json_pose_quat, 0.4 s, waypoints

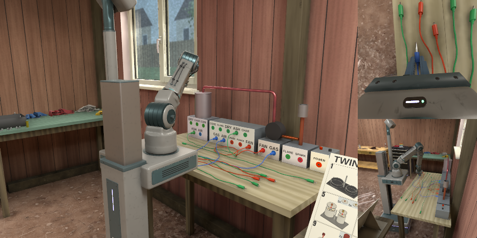R 338 339 16, 6 49 -87, 99 -12 0, 12. Base. Camera -765 -890 522, 71 67 -19, 68 -73 -2
{"arm": {"position": [0.338, 0.339, 0.016], "rotation": [0.170, -0.724, -0.640, -0.192], "gripper": 0.012}, "base": [0.000, 0.000, 0.000]}

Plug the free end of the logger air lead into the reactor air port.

{"arm": {"position": [0.353, 0.332, 0.045], "rotation": [0.159, -0.757, -0.601, -0.200], "gripper": 0.008}, "base": [0.000, 0.000, -0.001]}
